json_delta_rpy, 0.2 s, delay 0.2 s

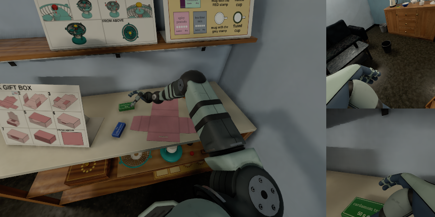R 699 -193 838, 33 77 -55, 93 -35 8, 76, tips 13 -5 105, 20 84 105, 5 83 105, -9 34 55. L 421 358 1170, 46 19 -87, 69 -69 21, 81, tips 13 10 103, 18 -89 104, 3 -89 105, -11 -90 102. Base. Head -34 46. Camera 121 -46 1345, 58 -39 -72, -56 -83 0

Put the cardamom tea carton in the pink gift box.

{"right": {"position": {"x": 2.1, "y": 2.7, "z": -11.1}}}
